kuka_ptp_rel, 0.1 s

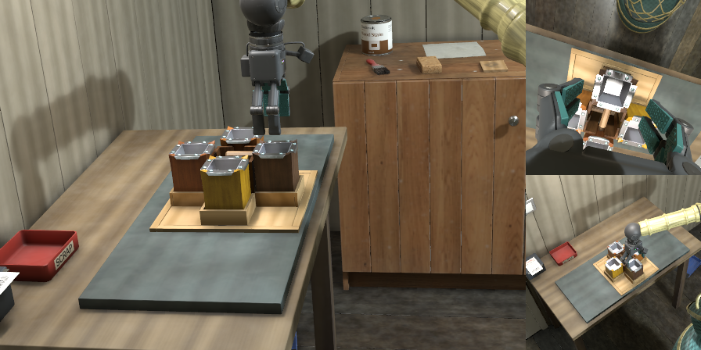R joints 141 56 47 115 -66 -81 -116, 636 -311 188, 1 0 -100, 28 96 0, 98. Torso joints 519. Camera 775 1277 727, -7 -92 -38, -99 10 -8

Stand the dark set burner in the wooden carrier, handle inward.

PTP_REL {A1 0.82, A2 -0.29, A3 0.30, A4 -0.72, A5 0.97, A6 -0.97, A7 -0.44}
